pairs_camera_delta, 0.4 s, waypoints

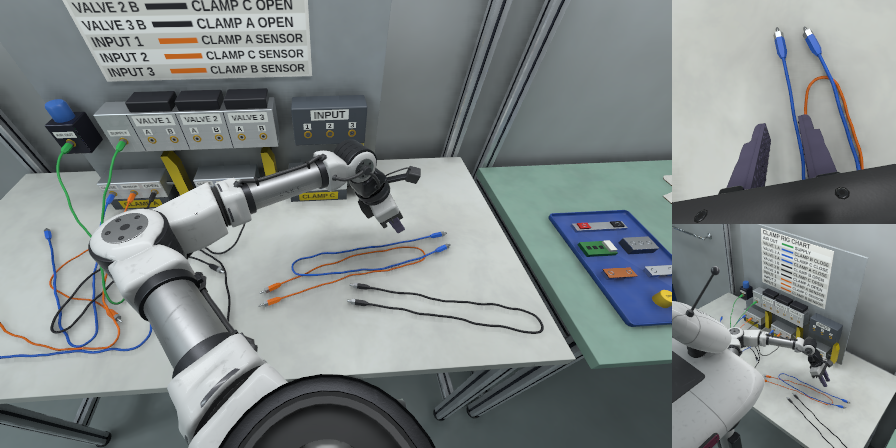R 142 -5 715, 49 49 72, 24 72 -65, 29. Base. Head -4 48. Camera 603, 0 -67 -74

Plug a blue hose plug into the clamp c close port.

position x=+0 y=+0 z=+0 | base forward=-10 left=-59 turn_left=+0.0
